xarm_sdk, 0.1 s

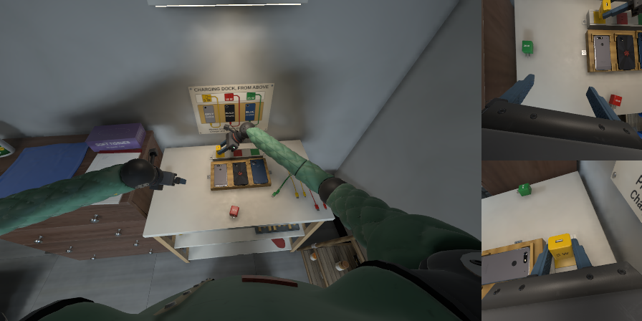R 843 43 870, 1 77 -64, 100 -1 0, 38. L 567 240 1001, 46 -12 -88, -26 -96 0, 102. Base. Head -6 50. Camera 140 -5 1610, 63 -7 -77, -10 -99 0
right.set_servo_cartesian([843.1, 43.1, 869.6, -179.7, -49.9, 89.2])
right.set_gripper_position(290)
left.set_servo_cartesian([566.7, 239.8, 1001.3, -179.9, -28.2, -15.2])
left.set_gripper_position(785)
base.move(0.0, 0.0, 0.0)
head.move(-6.0, 50.0)

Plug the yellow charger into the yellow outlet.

right.set_servo_cartesian([844.8, 43.7, 869.5, -179.7, -49.9, 89.2])
right.set_gripper_position(212)
left.set_servo_cartesian([566.7, 239.9, 1001.2, -179.9, -28.2, -15.2])
base.move(0.1, 0.1, 0.0)
